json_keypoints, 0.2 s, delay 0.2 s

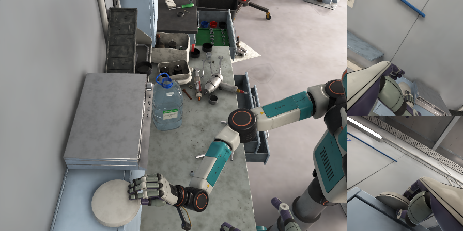R 703 188 15, 98 20 7, -7 -1 100, 24, tips 15 27 122, 22 66 123, 4 67 123, -12 65 120, -27 62 108. L 446 335 274, 43 -85 -31, -89 -45 0, 93, tips 15 10 122, 21 -103 119, 4 -105 123, -13 -106 119, -28 -102 98. Camera 595 555 841, 0 -63 -78, -100 -2 1
{"right": {"points": [586.0, 163.4, 6.3, 704.7, 188.2, -7.5, 701.6, 187.7, 36.9], "thumb": [15.3, 26.9, 122.3], "index": [21.7, 66.2, 123.1], "middle": [4.1, 66.6, 123.2], "ring": [-12.4, 64.7, 119.7], "little": [-27.2, 62.0, 107.6]}, "left": {"points": [395.0, 437.0, 310.6, 395.7, 309.6, 273.7, 496.8, 360.2, 274.1], "thumb": [15.0, 9.8, 122.0], "index": [21.3, -103.4, 119.1], "middle": [3.9, -104.9, 122.9], "ring": [-12.6, -105.6, 119.4], "little": [-28.4, -101.5, 98.4]}}

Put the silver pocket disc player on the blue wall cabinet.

{"right": {"points": [585.9, 163.3, 6.0, 705.0, 188.3, -13.6, 701.1, 187.5, 42.7], "thumb": [15.5, 19.9, 122.1], "index": [22.4, 74.6, 123.2], "middle": [4.1, 73.9, 123.3], "ring": [-12.3, 72.7, 119.6], "little": [-27.2, 72.6, 107.6]}, "left": {"points": [395.1, 437.0, 310.6, 395.8, 309.6, 273.6, 496.9, 360.3, 274.1]}}
